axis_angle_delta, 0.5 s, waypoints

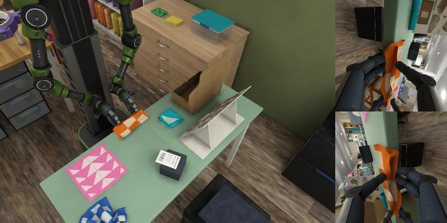R 355 -93 8, 91 6 -41, -41 0 -91, 19, tips 0 -18 145, 12 19 146, -12 17 147. L 354 46 8, 91 -7 -40, 40 -1 91, 18, tips 0 18 145, 12 -18 147, -12 -18 147. Base. Camera 1192 -524 1204, -45 46 -77, 70 71 2

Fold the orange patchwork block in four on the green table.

right position: 0.1 0.1 -0.2; gripper: 1.1; thumb: 0.0 0.5 -0.2; index: 0.0 -0.5 -0.1; middle: 0.0 -0.5 -0.2
left position: 0.1 0.1 -0.2; rotation: 0.46 0.72 0.52 0.2; gripper: 0.1; thumb: 0.0 -1.1 -0.4; index: 0.0 0.8 -0.2; middle: 0.0 0.8 -0.2
base: 0.0 0.0 0.0
